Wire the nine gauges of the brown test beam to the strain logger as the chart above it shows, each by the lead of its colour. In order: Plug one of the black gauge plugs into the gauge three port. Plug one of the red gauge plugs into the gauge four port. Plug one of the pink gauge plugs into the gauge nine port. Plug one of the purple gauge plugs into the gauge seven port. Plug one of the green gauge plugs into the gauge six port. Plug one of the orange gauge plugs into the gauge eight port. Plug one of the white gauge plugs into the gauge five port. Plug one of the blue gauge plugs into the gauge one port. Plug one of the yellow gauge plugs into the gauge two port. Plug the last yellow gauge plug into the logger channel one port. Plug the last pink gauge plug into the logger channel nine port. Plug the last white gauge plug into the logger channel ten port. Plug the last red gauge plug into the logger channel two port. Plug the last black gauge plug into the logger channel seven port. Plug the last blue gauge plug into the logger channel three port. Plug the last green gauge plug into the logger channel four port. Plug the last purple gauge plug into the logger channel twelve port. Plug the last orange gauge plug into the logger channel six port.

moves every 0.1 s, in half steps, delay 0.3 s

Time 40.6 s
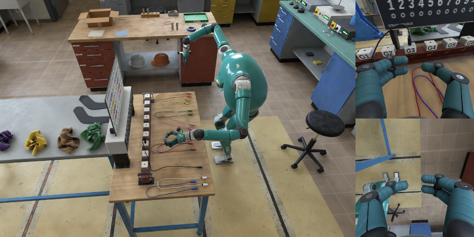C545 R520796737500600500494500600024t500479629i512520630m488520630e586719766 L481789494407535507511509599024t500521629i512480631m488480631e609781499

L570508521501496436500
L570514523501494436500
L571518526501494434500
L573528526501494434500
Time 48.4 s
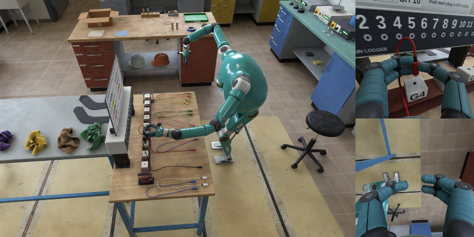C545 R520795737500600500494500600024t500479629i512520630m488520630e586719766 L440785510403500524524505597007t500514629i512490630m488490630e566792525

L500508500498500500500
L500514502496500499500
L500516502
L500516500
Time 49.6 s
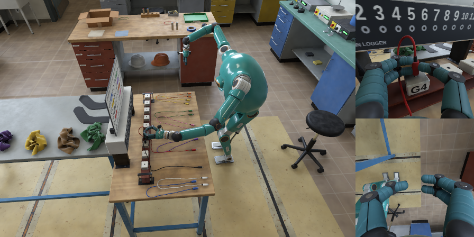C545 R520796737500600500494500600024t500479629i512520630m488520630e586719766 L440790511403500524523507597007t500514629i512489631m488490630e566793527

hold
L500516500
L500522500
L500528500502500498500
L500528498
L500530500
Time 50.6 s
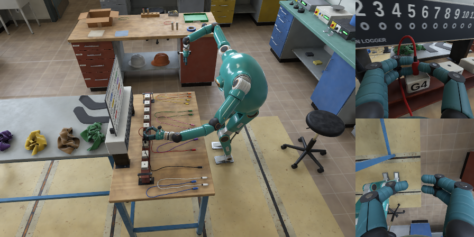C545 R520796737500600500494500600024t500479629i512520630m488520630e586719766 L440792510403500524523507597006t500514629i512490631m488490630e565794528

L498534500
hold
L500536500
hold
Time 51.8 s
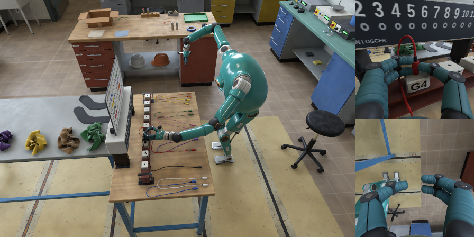C545 R520796737500600500494500600024t500479629i512520630m488520630e586719766 L440792510403501523524507597006t500514629i512490631m488490630e566794527

Lt500507501m500491501
Lt500502500i500497500m500493501
hold
Lt500499500i500501500
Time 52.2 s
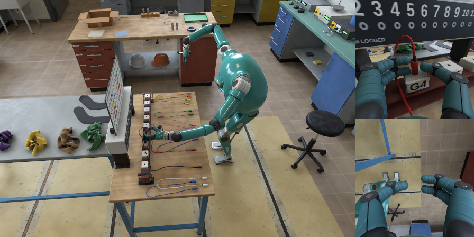C545 R520795737500600500494500600024t500479629i512520630m488520630e586719766 L440792511403501524524507597022t500521630i512481630m488481630e566794527

hold
L500504500m500500501
Lm500501500
L500502500m500502500
Lm500502500
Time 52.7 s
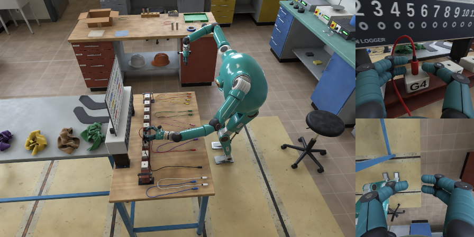C545 R520795737500600500494500600024t500479629i512520630m488520630e586719766 L440792511403501523523507597026t500521630i512480630m488476631e566794528

L515500496m500503500
L541498491
L574496488
L602490491500500498500
L611486501498500488500
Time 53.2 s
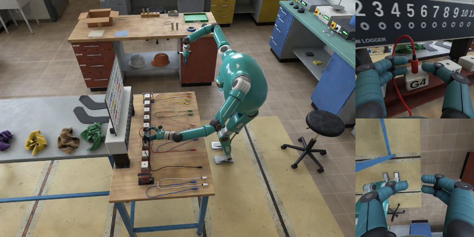C545 R520796737500600500494500600024t500479629i512520630m488520630e586719766 L445792510403501524524507597025t500521630i512480630m488479631e570796526

L601484513495502475500
L596486525493504465500
L590488538490506452500e575410421
L587488546489504446500
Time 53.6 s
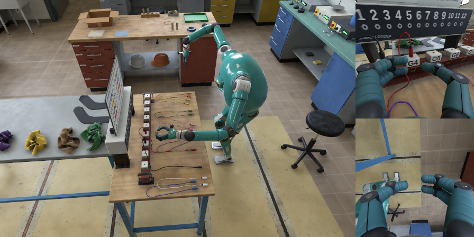C545 R520795737500600500494500600024t500479629i512520630m488520630e586719766 L467790511404512523524507597024t500521630i512480630m488480631e596796511

L580488547489502444500
L576492549488502440500
L575496546486502438500
L574498548484504439500
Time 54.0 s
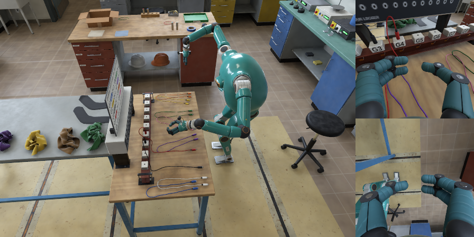C545 R520796737500600500494500600024t500479629i512520630m488520630e586719766 L487788521416549523529505596024t500521630i512480630m488480631e608777497

L574500550484504439500
L574504550484502439500
L576508552484500439500
L578512553484498439500
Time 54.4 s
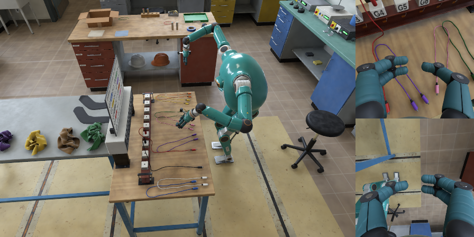C545 R520796737500600500494500600024t500479629i512520630m488520630e586719766 L505790532447583516532502595024t500521630i512480630m488480631e602756492

L574516550483498445500
L565522545486498454500
L548530535492500471500
L531536522
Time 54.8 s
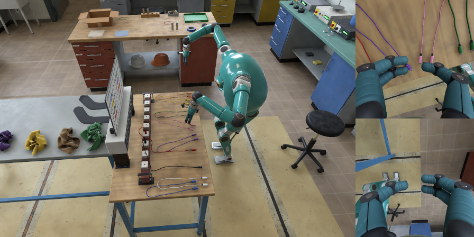C545 R520796737500600500494500600024t500479629i512520630m488520630e586719766 L521793541483598505531501595024t500521630i512480630m488480631e591749493

L519526511
hold
hold
hold
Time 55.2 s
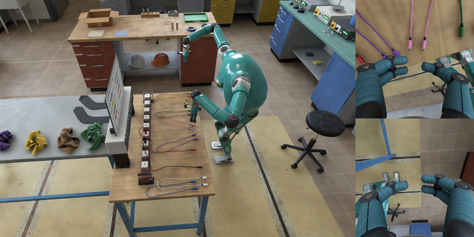C545 R520796737500600500494500600024t500479629i512520630m488520630e586719766 L531800547500600499531500595024t500521630i512480630m488480631e584754496

hold
hold
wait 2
L498498500
hold
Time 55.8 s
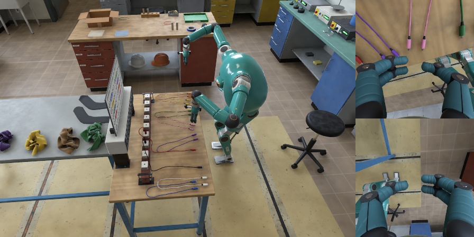C545 R520796737500600500494500600024t500479629i512520630m488520630e586719766 L531800548500600500531500595024t500521630i512480630m488480631e584754496

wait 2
B499498500
B497492500
B495486500
B495484500
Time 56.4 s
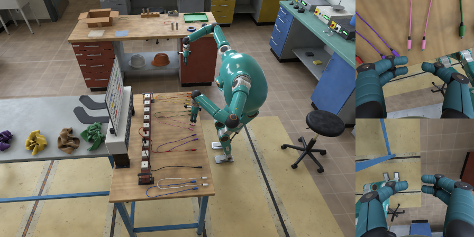C545 R520796737500600500494500600024t500479629i512520630m488520630e586719767 L531800548500600500531500595024t500521630i512480630m488480631e584754497

B496488500
hold
L499504496
hold
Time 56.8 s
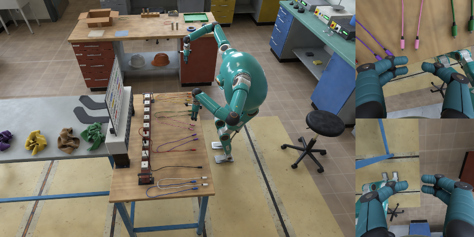C545 R522796744500600500494500600024t500479629i512520630m488520630e588719773 L533799554500600500531500595024t500521630i512480630m488480631e585754503

hold
hold
hold
hold
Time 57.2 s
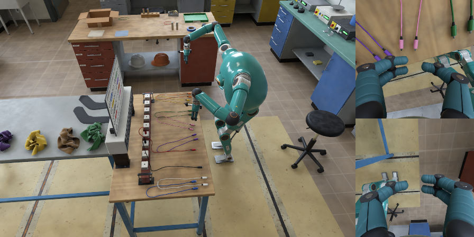C545 R522795743500600500494500600024t500479629i512520630m488520630e588719773 L533800554500600500531500595024t500521630i512480630m488480631e585754503

L493516505
L487532510500502500500
L482546514
L482556514500502500500
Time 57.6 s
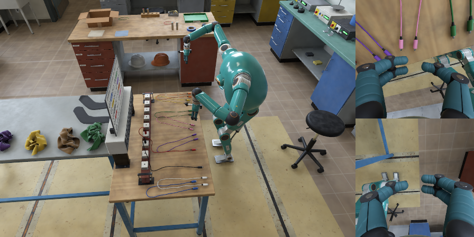C545 R522795743500600500494500600024t500479629i512520630m488520630e588719773 L532801554500600500531500595024t500521630i512480630m488480631e585755503

L489562511500504500500
L493564505
L498552502502502500500
L500538502
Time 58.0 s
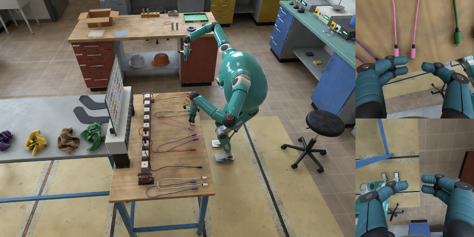C545 R522796743500600500494500600024t500479629i512520630m488520630e588719773 L528813557500600500533500595024t500521630i512480630m488480631e582763506

L500526500
L502520500
L503516504
L503512508
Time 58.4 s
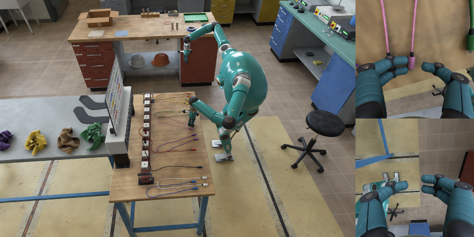C545 R522796743500600500494500600024t500479629i512520630m488520630e588719773 L528822557501600501533499594024t500521630i512480630m488480631e583767507

L499508506
L498506502
hold
hold
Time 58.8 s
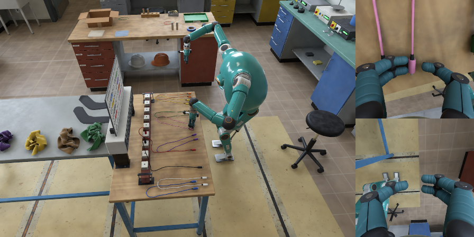C545 R522796743500600500494500600024t500479629i512520630m488520630e588719773 L528825558500600501534499594024t500521630i512480630m488480631e583769507

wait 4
Lt500496500i500504501m500504501
Li500505500m500505500
Lt500496500
L500502502500500500500t500496500i500505500m500505500
Li500505500m500505500
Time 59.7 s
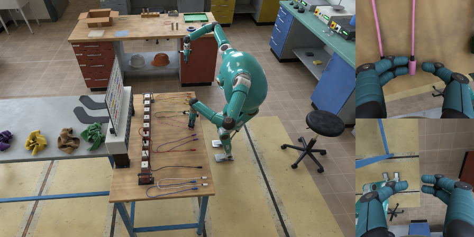C545 R522796743500600500494500600024t500479629i512520630m488520630e588719773 L528825558500600501533499594021t500520630i512481631m488482631e583769507

Lt500497500i500505500m500505500
Lt500501500i500505500m500505500
Lt500497498i500502499m500502499
Lt500490493i500508495m500507495
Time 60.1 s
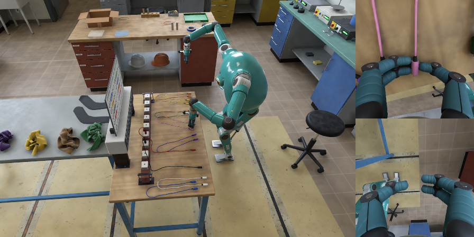C545 R522796744500600500494500600024t500479629i512520630m488520630e588719773 L528825558500600500533500594012t500516630i512487631m488487630e582769507

Lt500482488i500512492m500512492
Lt500482487i500514491m500514491
Lt500482489i500515492m500515492
Lt500484490m500514492
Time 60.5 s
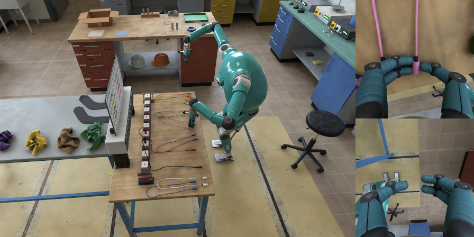C545 R522796743500600500494500600024t500479629i512520630m488520630e588719773 L528825558500600501533499594008t500515628i512489630m488489630e582770507

Lt500487493i500512494m500511495
Lt500488493i500511494
L500498500
L498478502
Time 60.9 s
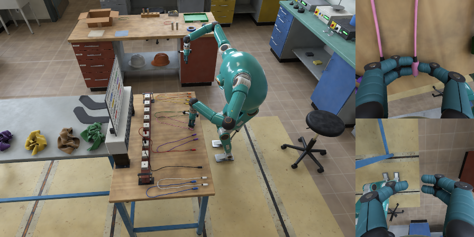C545 R522796743500600500494500600024t500479629i512520630m488520630e588719773 L528825558500600501533499594007t500513628i512489630m488490629e582770507

L493454505
L477430519503498508500
L461412533506498517500
L450412546508496527500
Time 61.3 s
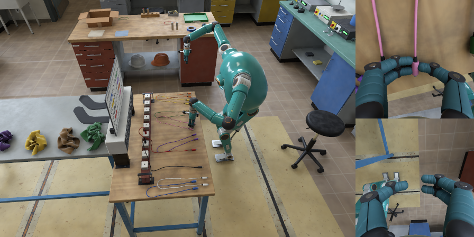C545 R522796743500600500494500600024t500479629i512520630m488520630e588719773 L528822559500600501533499594007t500514628i512489630m488489630e581768507

L440422555513496538500
L436436560515496542500
L429442563513496542500
L427450567513496542500t500487492i500512493m500512493
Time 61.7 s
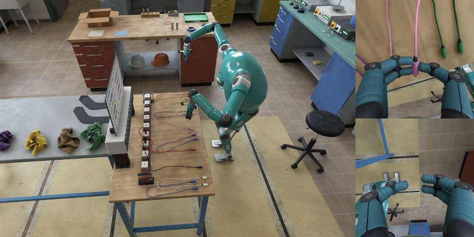C545 R522796744500600500494500600024t500479629i512520630m488520630e588719773 L518804567483598506531500595007t500514628i512489630m488489630e575765510

L424454569512496544500t500488493i500511494m500511494
L425458567512498544500t500486492i500513493m500513493
L422460568512498546500t500484490i500514491m500514491
L420466568511496550500t500482488i500516490m500515490e470534542
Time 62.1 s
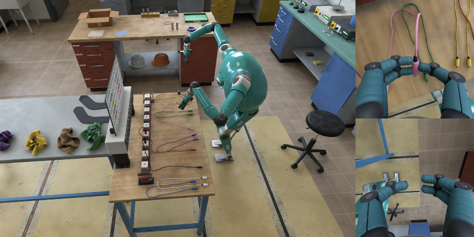C545 R522796743500600500494500600024t500479629i512520630m488520630e588719773 L504793580456589513529500596007t500514628i512489630m488490630e568767514

L419468566513496552500e476540545
L415472563513496556500t500483489e483552552
L412478557512496558500m500515491e490560557
L413486551512496558500e498566562
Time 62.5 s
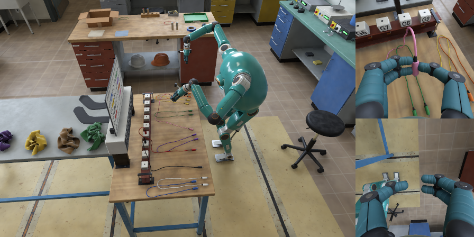C545 R522796743500600500494500600024t500479629i512520630m488520630e588719773 L486783595429567519526501596007t500513628i512489630m488490630e560773524

L411496545510496558500e501570571
L404506538507496553500e500564579
L399518531504498543500e501564597
L404528524501500524500
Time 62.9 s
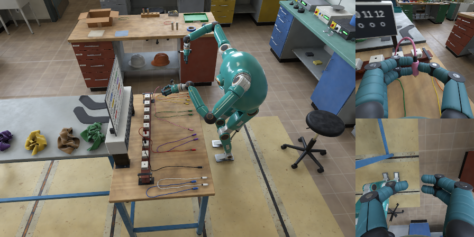C545 R522796743500600500494500600024t500479629i512520630m488520630e588719773 L463776609405525521522502598007t500513628i512489630m488490630e557789541

L417538517e483514579
L436536510e487508567
L457540506
L478526501
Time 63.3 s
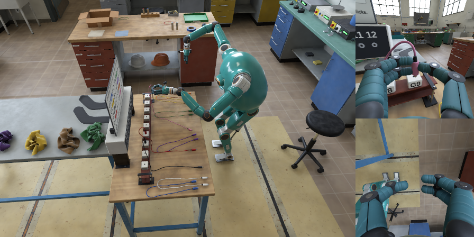C545 R522796744500600500494500600024t500479629i512520630m488520630e588719773 L442779616402500520520505598007t500513628i512489630m488490630e554796560

Lt500486491i500514492m500513492
L500502498t500488494i500511494m500511494
hold
hold
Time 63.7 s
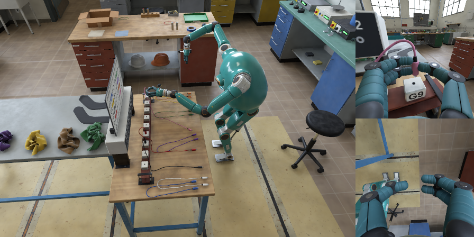C545 R522796744500600500494500600024t500479629i512520630m488520630e588719773 L434785617402499520520505598007t500513628i512489630m488490630e553797566

hold
hold
L496512497498500500500
L492522497
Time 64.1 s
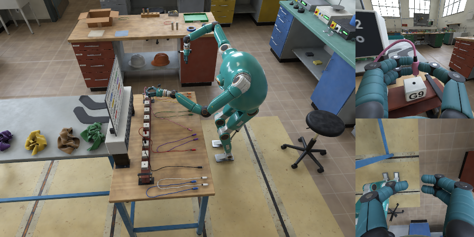C545 R522796743500600500494500600024t500479629i512520630m488520630e588719773 L434785617402499520520505598007t500514629i512489630m488490630e554797566

L494524497498500500500
L498518500
L500514500
L500512498
